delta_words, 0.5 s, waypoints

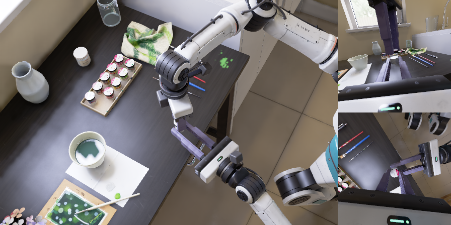R -54 1015 536, 0 100 0, 30 0 -95, 32. L -54 1060 534, -70 0 71, 71 0 70, 28. Camera 1138, -7 87 48, 100 8 0

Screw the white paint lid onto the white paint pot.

R down 4 near 1 tipaway 0 close 6 L right 0 tipaway 0 close 10
